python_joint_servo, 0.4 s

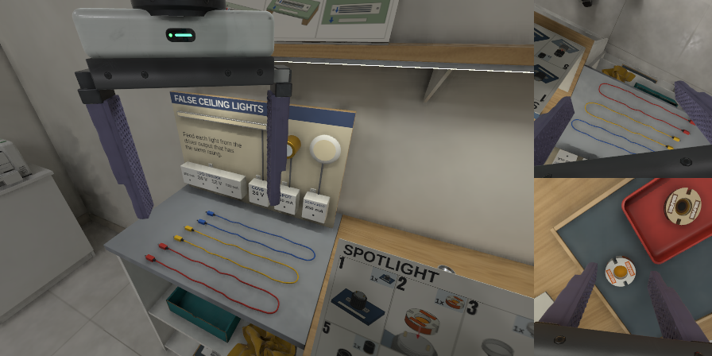R joints 107 124 -116 94 -101 79 47, 155 -660 54, 0 -1 -100, -96 -27 0, 64. L joints 137 12 -99 84 135 -97 71, 372 14 444, 0 0 -100, 0 100 0, 128. Torso joints 404. Base. Camera 159 -14 596, 84 -14 -52, -16 -99 0
right.servo_j([1.863, 2.158, -2.028, 1.637, -1.754, 1.372, 0.828])
right.gripper.move(0.064)
left.servo_j([2.389, 0.214, -1.722, 1.462, 2.360, -1.700, 1.238])
left.gripper.move(0.128)
torso.move(0.404)
base.move(0.000, 0.000, 0.000)

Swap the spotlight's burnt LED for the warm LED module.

right.servo_j([1.868, 2.155, -2.052, 1.642, -1.752, 1.355, 0.896])
